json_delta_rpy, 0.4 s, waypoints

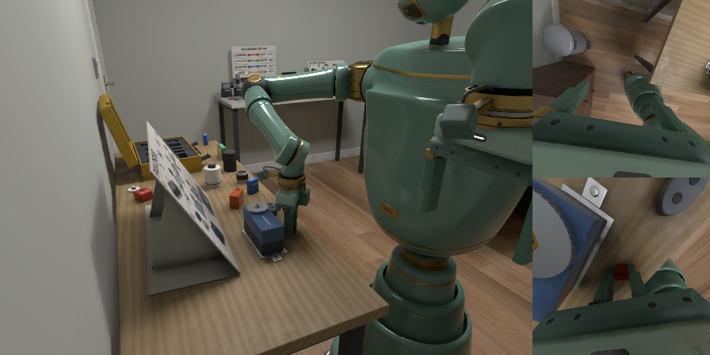R 369 -115 16, 0 0 -100, -69 -72 0, 25. L 370 347 275, 0 0 -100, 0 -100 0, 110. Base. Camera 717 570 476, -35 -86 -38, -92 38 -1

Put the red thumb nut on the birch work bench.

{"right": {"position": {"x": -0.1, "y": -0.6, "z": 0.4}, "rotation": {"roll": 0.0, "pitch": 0.0, "yaw": 0.1}, "grip": 0.55}, "left": {"position": {"x": 0.0, "y": 0.5, "z": -0.1}}, "base": {"forward": 0.0, "left": 0.4, "turn_left": 0.0}}
